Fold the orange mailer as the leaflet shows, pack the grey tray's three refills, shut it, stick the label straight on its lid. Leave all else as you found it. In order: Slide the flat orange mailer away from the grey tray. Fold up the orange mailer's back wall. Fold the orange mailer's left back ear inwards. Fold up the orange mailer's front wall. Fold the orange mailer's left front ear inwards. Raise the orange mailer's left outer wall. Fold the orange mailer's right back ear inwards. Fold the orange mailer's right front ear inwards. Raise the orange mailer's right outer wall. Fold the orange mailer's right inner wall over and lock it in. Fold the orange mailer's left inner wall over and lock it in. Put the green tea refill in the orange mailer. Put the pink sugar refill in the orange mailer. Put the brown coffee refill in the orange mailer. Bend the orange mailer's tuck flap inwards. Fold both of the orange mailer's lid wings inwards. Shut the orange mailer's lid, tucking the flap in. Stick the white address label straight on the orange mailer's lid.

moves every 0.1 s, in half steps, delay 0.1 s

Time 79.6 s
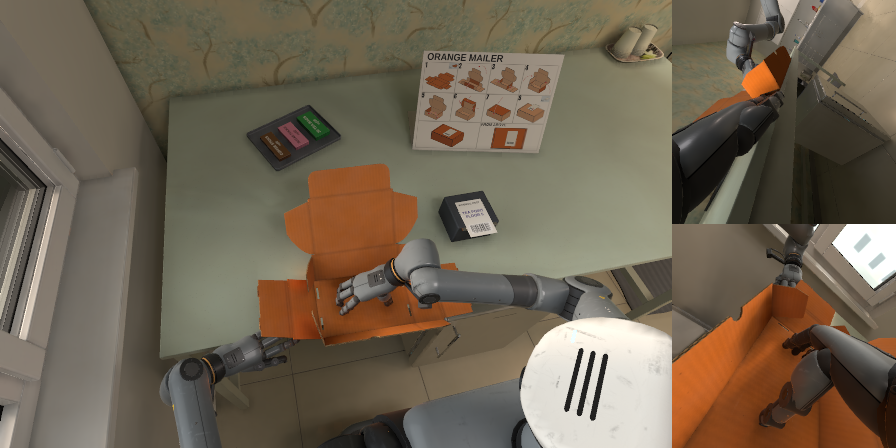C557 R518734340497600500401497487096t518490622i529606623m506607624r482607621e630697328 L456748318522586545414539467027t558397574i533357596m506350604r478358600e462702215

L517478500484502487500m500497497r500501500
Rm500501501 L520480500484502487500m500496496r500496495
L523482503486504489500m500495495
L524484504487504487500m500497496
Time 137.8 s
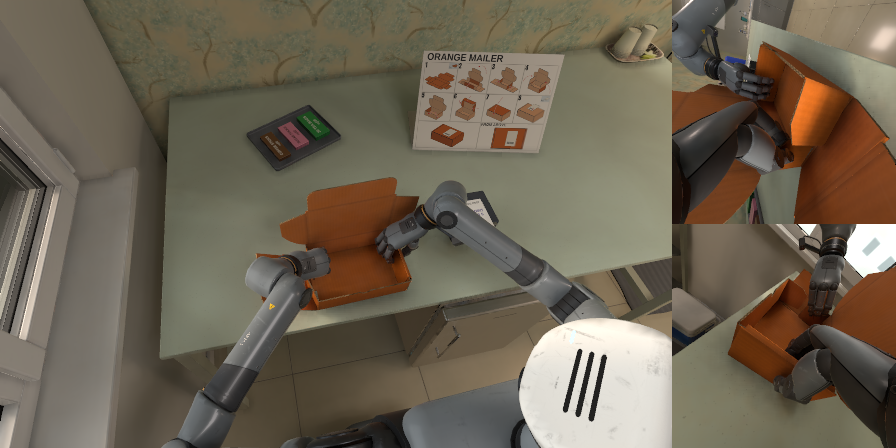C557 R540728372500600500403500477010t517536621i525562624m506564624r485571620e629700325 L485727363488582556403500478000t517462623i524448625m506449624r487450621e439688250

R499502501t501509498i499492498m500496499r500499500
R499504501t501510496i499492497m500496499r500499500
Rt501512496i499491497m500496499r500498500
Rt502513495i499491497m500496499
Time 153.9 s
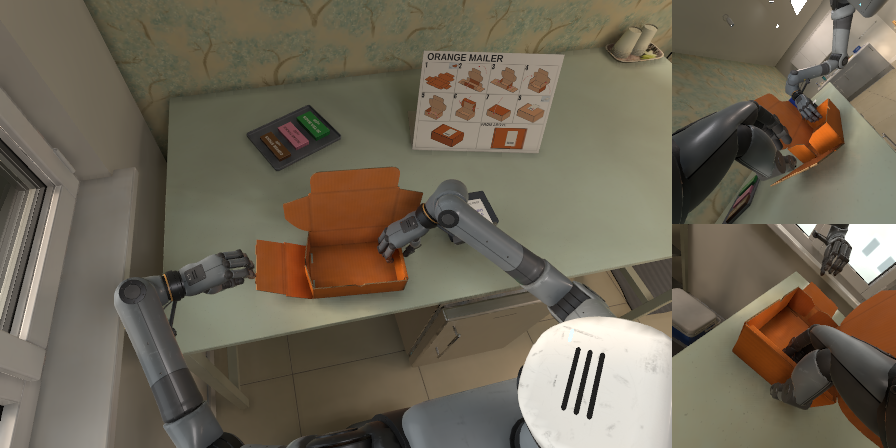C557 R541725373500600500403500477032t517522623i526570625m506570624r486566621e629699326 L443709346557572538430568478018t517470624i525436624m506435624r486436621e448700257

R501416501t500501500 L470514502
R490410499500502500500t500497500i500504500m500504500r499506500 L493504499
R467424490501504501500t500491500i501510500m500510500r499511500
R443454484501504501500t500485500i501515500m500515500r499513500
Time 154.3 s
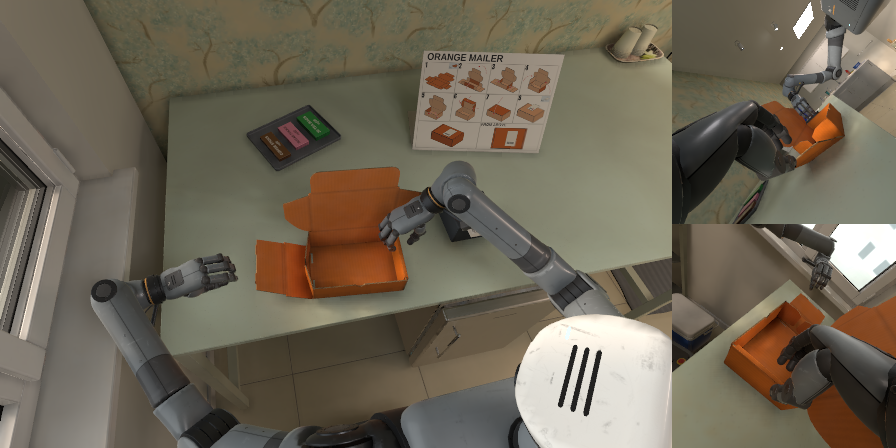C557 R539708373500600501402500478035t517521623i526573625m506573624r485573621e626694332 L437712346563567540433572484018t517470624i525436624m506435624r486436621e446697260

R428486482503504500500t500485500i501514500m500514500r499514500
R428518485503504500500m500509500
R436542485501504501500
R456560488503504503500
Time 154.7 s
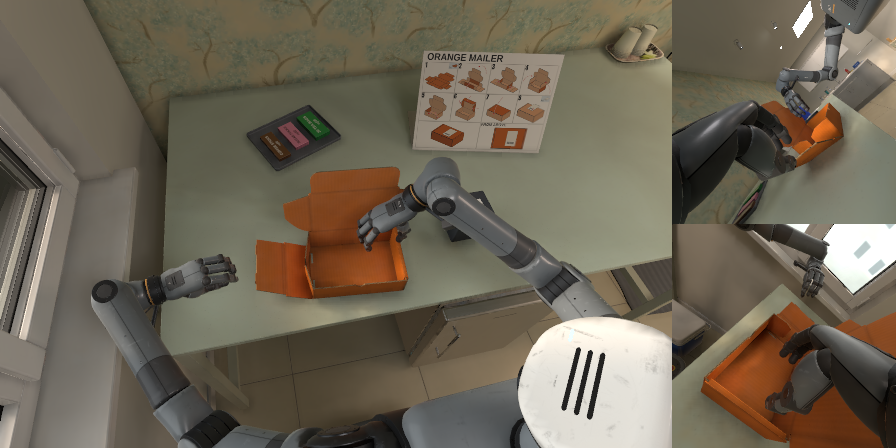C557 R525707369500600502402500481066t517505624i527588625m506588625r484588621e618694333 L437712346562567540433572483018t517470624i525436624m506435624r486436621e446697260

R476572490504504501500
R487580493504504501500
R490582496503504503500
R493566496503504503500
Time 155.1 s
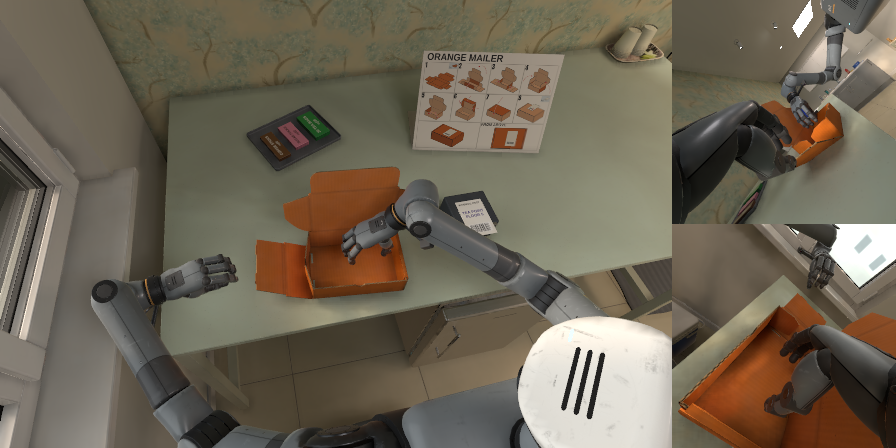C557 R519723367499600504401499484068t516504623i527588625m506589625r484589621e617700329 L437712346562568540432572483018t517470624i525436624m506435624r486436621e446697260

R497532497
R500506500
hold
hold
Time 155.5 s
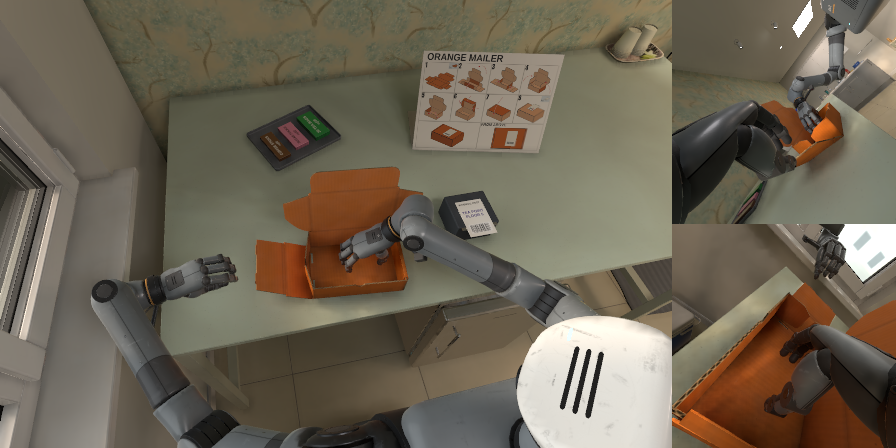C557 R518729367498600505401499485068t516504623i527588625m506589625r484589621e617702327 L437712346562568540433572483018t517470624i525436624m506435624r486436621e446697260

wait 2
R500498497
R500496494
R501498496
hold
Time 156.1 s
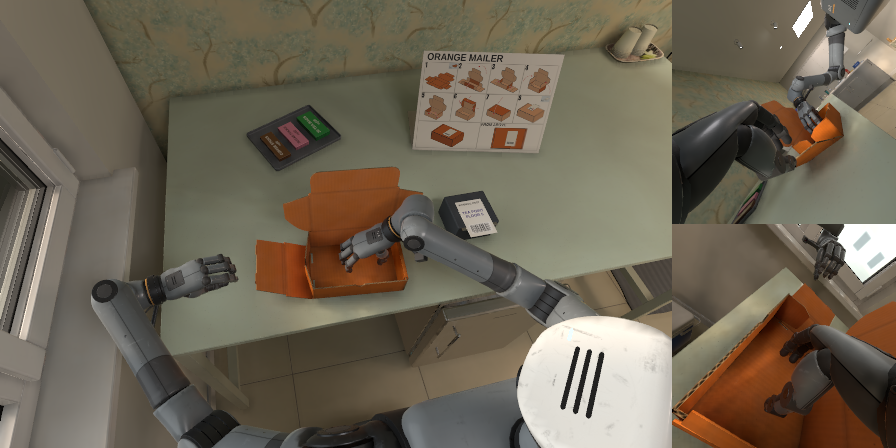C557 R518728367498600505401499485068t516504623i527588625m506589625r484589621e618702327 L437712346562568540433572483018t517470624i525436624m506435624r486436621e446697260

hold
hold
R502508513500514500500 L503524520500502500500t500502500i500498500m500498500r500498500
R503518523500526500500 L506548540500506500500
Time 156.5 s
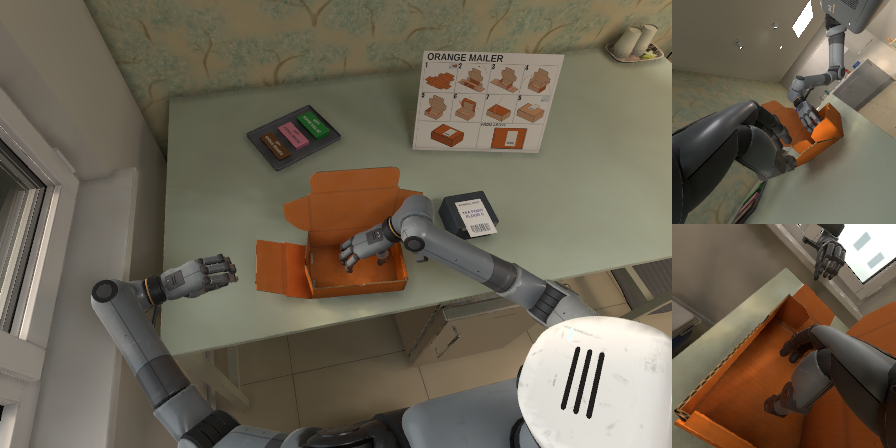C557 R519729367498600505401499489068t516504623i527588625m506589625r484589621e618702327 L437713347562568539432572484019t517471624i525435624m506435624r486435621e447697262

R503522520500520500500 L509558554500508500500
R502520510 L511556552500506500500
R500518503 L522552544500506500500
R500516497 L532546534500506500500
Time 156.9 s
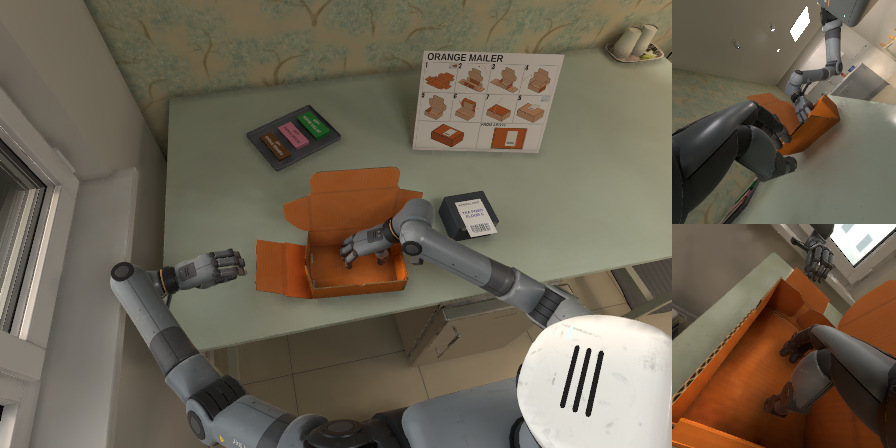C557 R519733370498600505400498497068t517504623i527588625m506589625r484589621e618703325 L440726357565567536432572487022t517472624i525434624m506434624r486434621e449693277

R501514496t500501500 L534532519
Ri500501500 L530520510t500503500i500498500m500498500r500497500
L518506504500500500500
L509496506501500499500t500503500i500497500m500497500
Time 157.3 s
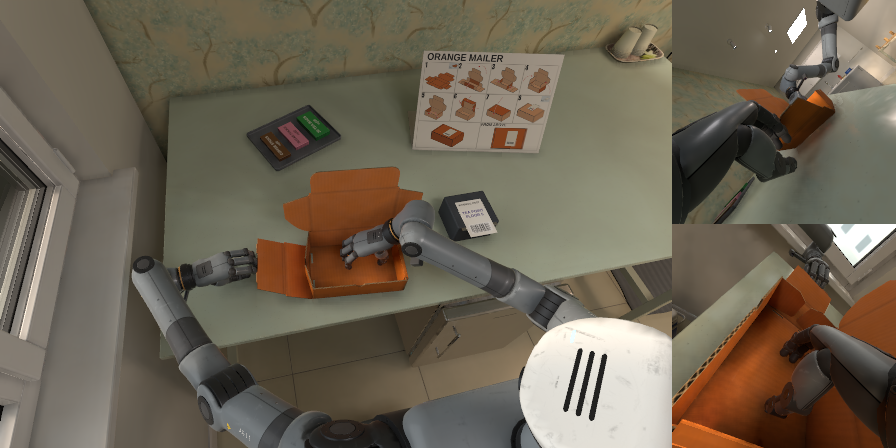C557 R519733370498600506400498498068t516504623i527588625m506589625r484589621e618703325 L446730360566567535432572489025t517474624i525433624m506433624r486432621e451695279

Rt502502501 L506490506t500503500i500496500m500495500r500497500
L506490506i500497500
L504490504t500504500i500496500m500495500r500496500
R501514499499500499500 L504490504500502500500t500503500i500498500m500498500
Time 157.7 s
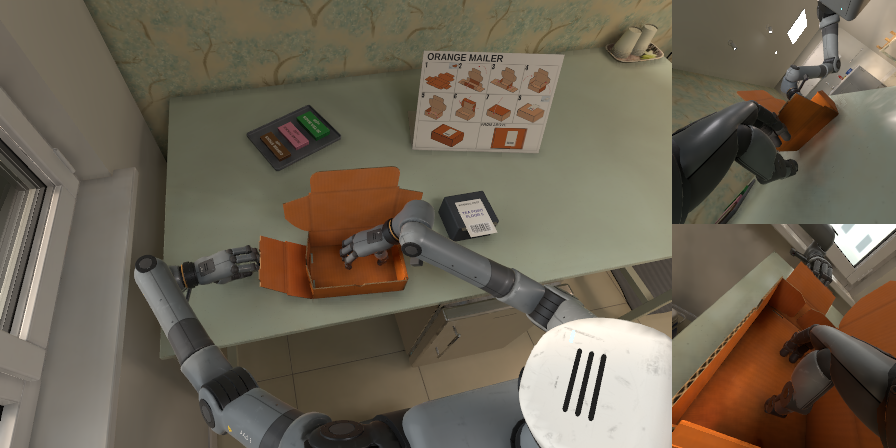C557 R519733370498600506400499498068t516504624i527588625m506589625r484589621e618703325 L447728361566567535432573489032t517477624i526429624m506428624r485429621e452696278

Rt502503500i500502500 L504492507t500505500i500495500m500496500r500495500
L506492508500504500500t500503500i500498500m500498500r500498500
Rt503503500 L506492506t500506500i500495500m500495500r500495500
L506492506499504499500t500503500i500498500m500498500r500498500
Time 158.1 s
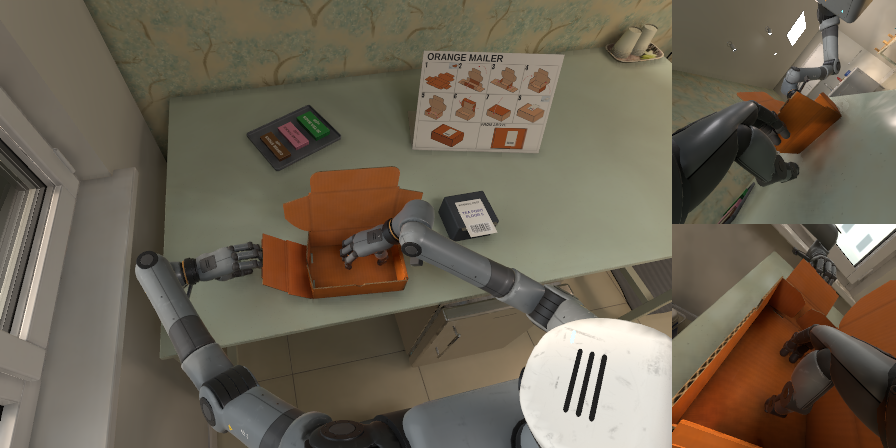C557 R519733370499600506400499498068t516504623i527589624m506589625r484589621e618703325 L449726362566567534432573491041t517482624i526425624m506424624r485424621e452695280

Ri500501501 L506494506t500506500i501494500m500495500r499494500
L507492507501504499500t500502500i500498500m500498500r500498500
L514486505503502494500t500505500i500495500m500495500r500495500
Ri500502500 L523478505503498491500t500502500i500498500m500498500r500498500
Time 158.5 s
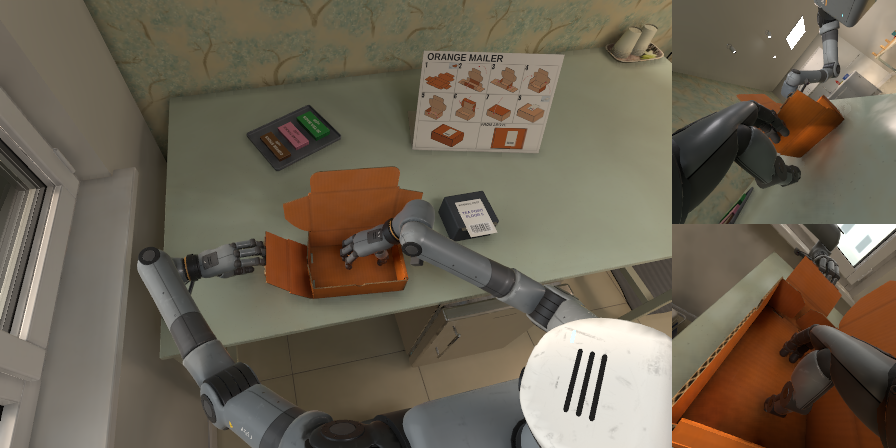C557 R519733370498600506400498497068t517505623i527588625m506589625r484589621e618703325 L451724363569565533433574493050t516486624i527420625m506420624r484420621e452695280

L530476504503496489500t500505500i500496500m500495500r500496500
L533478504504498487500t500502500i500498500m500498500r500498500
L533482504504498487500t500504500i500496500m500495500r500496500
L535486504504498487500t500502500i500498500m500497500r500498500
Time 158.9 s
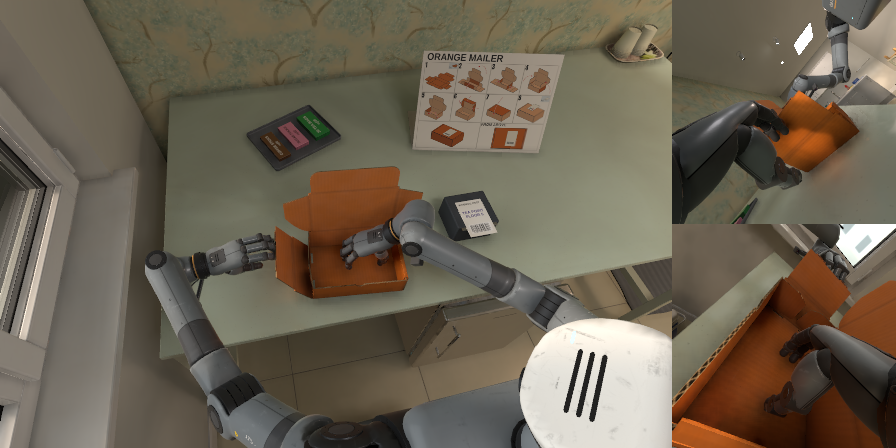C557 R519733370498600506400498497068t517505623i527588625m506589625r484589621e618703325 L458718363573558536440580493057t516490624i527416625m506417624r484416621e455701276

Ri500502499 L537490505503496486500t500504500i500496500m500494500r500496500e517522480
L540490505503496486500t500502500i500498500r500498500
L541494507504496487500t500504500i500496500m500494500r500496500
L542496505504498487500m500498500
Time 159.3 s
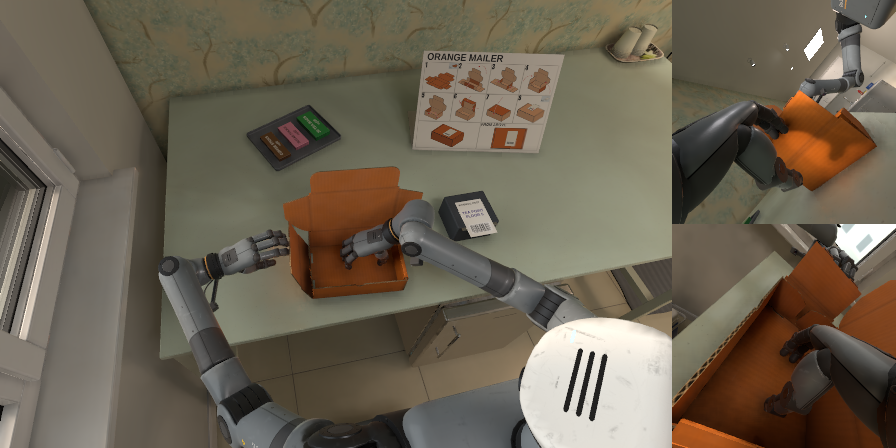C557 R519733370499600506400499498068t517504623i527589624m506589625r484589621e618703325 L467716364577550539448585494065t516494624i527414625m506411624r484413621e460706272

L544500507503498489500t501504500i501493500m500498500r500496500
L544504507503496489500
L540508505i501495500
L535512504t500501500i500497500
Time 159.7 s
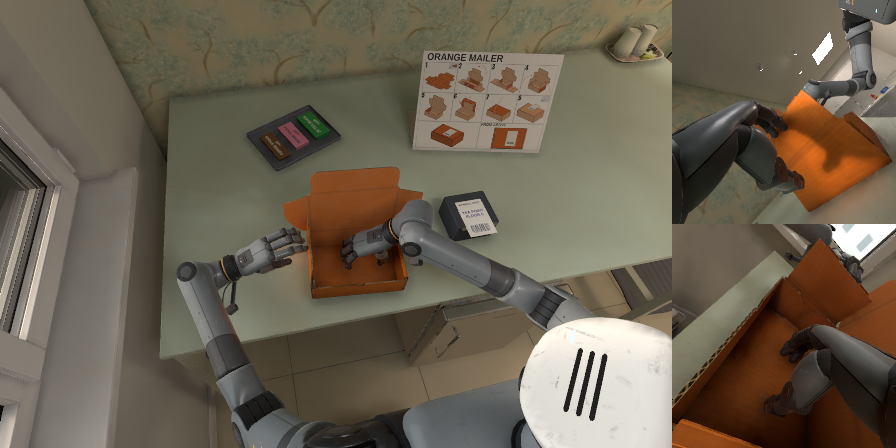C557 R519733370499600506400499498068t517504623i527589624m506589625r484589621e618703325 L476716365580543542454589495072t517497624i528408625m506409624r483409621e465710270

Ri500502501 L534508505
Rm500501500 L533506507
Rt502503501 L528504505497502506500i500499500
L523504505496504516500
